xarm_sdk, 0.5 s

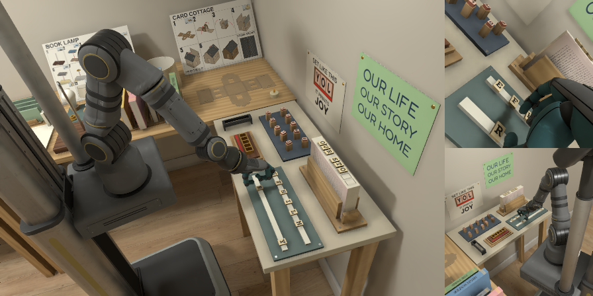R 415 -176 46, 5 -1 -100, 98 -17 5, 17, tips 14 19 90, 14 61 92, 6 36 62. Base. Camera 183 -730 713, 19 74 -65, 92 -37 -15
arm.set_servo_cartesian([415.4, -176.4, 45.8, 177.0, 0.2, 80.1])
arm.set_gripper_position(183)
arm.move_thumb(13.6, 18.6, 90.2)
arm.move_index(13.8, 60.8, 91.5)
arm.move_middle(5.5, 36.4, 62.4)
base.move(0.0, 0.0, 0.0)

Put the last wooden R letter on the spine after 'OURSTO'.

arm.set_servo_cartesian([415.9, -176.7, 11.0, 177.0, 0.2, 80.1])
arm.set_gripper_position(118)
arm.move_thumb(14.6, 23.6, 90.2)
arm.move_index(14.8, 55.8, 91.5)
